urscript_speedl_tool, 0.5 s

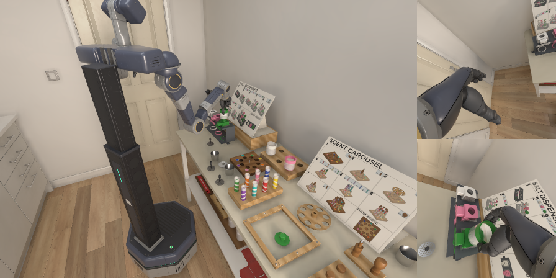R 84 575 1338, 4 100 0, 14 -1 99, 51, tips 15 13 124, 24 78 125, 7 79 126, -10 43 56, -22 42 51. L -494 338 1511, 0 100 0, -60 0 -80, 96, tips 15 12 123, 21 -106 124, 4 -106 125, -13 -107 122, -28 -104 102. Base. Camera 803, -2 51 86, 100 4 0

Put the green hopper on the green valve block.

speedl(in_tool([-0.001, -0.001, 0.000, 0.01, 0.01, 1.97]), a=5) # right
rq_move(159) # right
set_thumb([0.000, 0.000, 0.000]) # right
set_index([0.000, 0.000, 0.000]) # right
set_middle([-0.001, -0.002, -0.002]) # right
set_ring([0.000, 0.000, 0.000]) # right
set_little([0.000, 0.000, 0.000]) # right
speedl(in_tool([0.000, 0.000, 0.000, 0.00, 0.00, 0.00]), a=5) # left
rq_move(0) # left
set_thumb([0.000, 0.000, 0.000]) # left
set_index([0.000, 0.000, 0.000]) # left
set_middle([0.000, 0.000, 0.000]) # left
set_ring([0.000, 0.000, 0.000]) # left
set_little([0.000, 0.000, 0.000]) # left
set_base([0.000, 0.000, 0.000])
